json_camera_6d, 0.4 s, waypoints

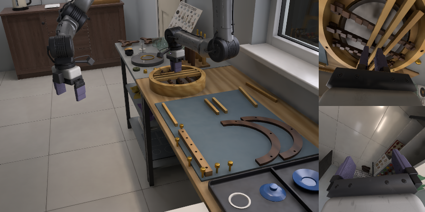R -321 -46 1132, 4 88 46, 83 23 -51, 94. L 86 -190 1594, 8 91 42, -50 -33 80, 19. Base. Camera 669, -4 -88 -46
{"right": {"position": [-0.321, -0.046, 1.132], "rotation": [0.561, -0.405, 0.722, 0.827, 0.230, -0.514], "gripper": 0.094}, "left": {"position": [0.086, -0.190, 1.594], "rotation": [-0.864, 0.269, -0.426, -0.498, -0.328, 0.803], "gripper": 0.019}, "base": [0.000, 0.000, 0.000]}

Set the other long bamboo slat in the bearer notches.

{"right": {"position": [-0.321, -0.046, 1.132], "rotation": [0.561, -0.405, 0.722, 0.826, 0.231, -0.513], "gripper": 0.094}, "left": {"position": [0.204, -0.172, 1.551], "rotation": [-0.557, 0.404, -0.725, -0.809, -0.067, 0.584], "gripper": 0.024}, "base": [0.000, 0.000, 0.000]}
